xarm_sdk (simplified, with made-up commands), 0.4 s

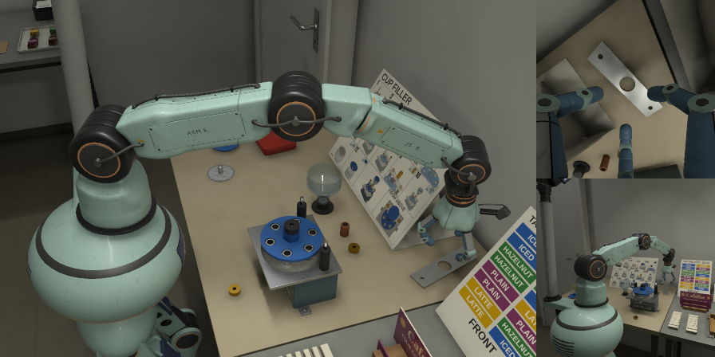R 665 -225 884, 11 6 -99, -86 -50 -13, 63, tips 0 -39 142, 34 19 141, -34 20 141. Base. Camera 51 -893 1727, 22 75 -62, 96 -29 -2
arm.set_servo_cartesian([665.0, -225.2, 884.4, -172.8, 0.0, -59.7])
arm.set_gripper_position(374)
arm.move_thumb(0.0, -39.4, 141.7)
arm.move_index(34.0, 19.4, 141.2)
arm.move_middle(-33.9, 19.9, 141.1)
base.move(0.0, 0.0, 0.0)

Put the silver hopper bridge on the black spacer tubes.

arm.set_servo_cartesian([667.9, -224.4, 844.0, -171.9, -0.1, -74.2])
arm.set_gripper_position(377)
arm.move_thumb(0.0, -39.4, 141.8)
arm.move_index(34.2, 19.6, 141.3)
arm.move_middle(-34.2, 20.1, 141.2)
base.move(0.1, 0.0, 0.0)
